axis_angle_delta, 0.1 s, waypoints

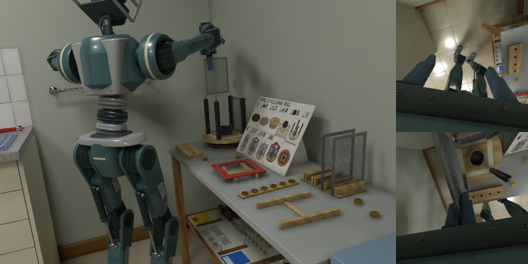R 609 -187 1168, 3 -3 -100, -70 -72 0, 3. L 359 266 1165, 0 0 -100, 30 -95 0, 91. Base. Camera -1091 -924 1251, 87 43 -23, 43 -90 -8

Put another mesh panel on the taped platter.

right position: 0.0 0.0 -1.0; rotation: 0.44 0.88 -0.18 0.4; gripper: 0.0
left position: 0.0 0.0 0.0; rotation: -0.97 0.09 -0.21 0.2
base: 0.0 0.0 0.0
